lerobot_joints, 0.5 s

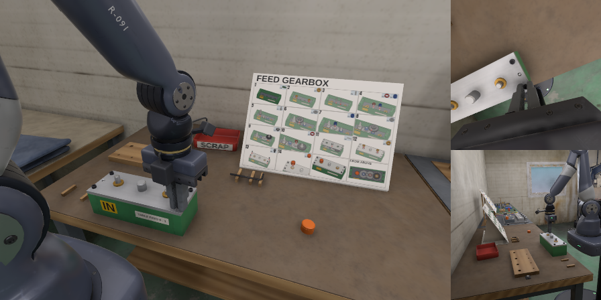R joints 22 17 128 0 35 167, 292 -93 80, 0 0 -100, -15 -99 0, 9. Torso joints 542. Base. Camera -19 -273 394, 85 24 -48, 28 -96 2
{"j1.pos": 21.8, "j2.pos": 16.9, "j3.pos": 127.5, "j4.pos": -0.2, "j5.pos": 35.2, "j6.pos": 166.9, "grip.pos": 8, "t1.pos": 541.6, "forward.pos": 0.0, "left.pos": 0.0, "turn_left.pos": 0.0}

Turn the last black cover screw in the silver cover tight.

{"j1.pos": 21.8, "j2.pos": 17.0, "j3.pos": 127.3, "j4.pos": 0.5, "j5.pos": 35.5, "j6.pos": 166.1, "grip.pos": 22, "t1.pos": 541.6, "forward.pos": -0.1, "left.pos": 0.0, "turn_left.pos": 0.0}
